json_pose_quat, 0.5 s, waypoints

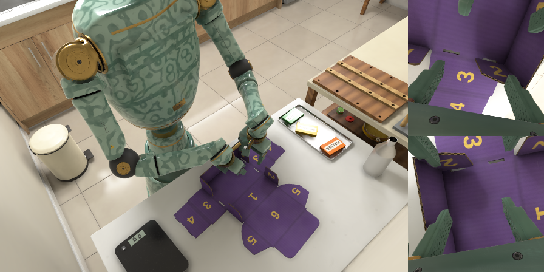R 390 28 75, 0 43 -90, 100 -1 0, 67. L 401 107 80, -11 0 -99, -99 0 11, 80. Base. Camera 768 -446 1001, -48 42 -77, 72 69 -7
{"right": {"position": [0.390, 0.028, 0.075], "rotation": [0.156, -0.692, -0.688, -0.154], "gripper": 0.067}, "left": {"position": [0.401, 0.107, 0.080], "rotation": [0.038, 0.707, -0.705, -0.041], "gripper": 0.080}, "base": [0.000, 0.000, 0.000]}

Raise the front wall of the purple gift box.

{"right": {"position": [0.325, -0.002, 0.113], "rotation": [0.099, -0.702, -0.699, -0.095], "gripper": 0.056}, "left": {"position": [0.400, 0.108, 0.074], "rotation": [0.032, 0.707, -0.705, -0.036]}}
